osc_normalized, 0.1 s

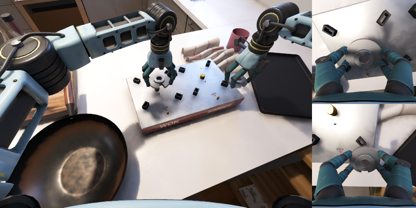R 522 -318 119, 0 0 -100, 36 -93 0, 53, tips 19 -33 130, 19 37 131, -19 37 131, -19 -33 131. L 527 -14 115, -1 0 -100, 12 -99 0, 70, tips 19 43 131, 19 -43 131, -19 -44 131, -19 42 131. Base. Head 0 55. Camera 128 -3 522, 57 0 -82, 0 -100 0

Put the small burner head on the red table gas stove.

[0.000, 0.000, 0.000, 0.000, 0.000, 0.000, 0.31, 0.000, 0.000, 0.000, 0.000, 0.000, 0.000, 0.006, 0.005, -0.001, 0.000, 0.000, 0.000, 0.000, 0.000, 0.000, 0.000, 0.000, 0.000, 0.00, 0.000, 0.000, 0.000, 0.000, 0.000, 0.000, 0.000, 0.000, 0.000, 0.000, 0.000, 0.000, 0.000, 0.000, 0.000, 0.000, 0.000]
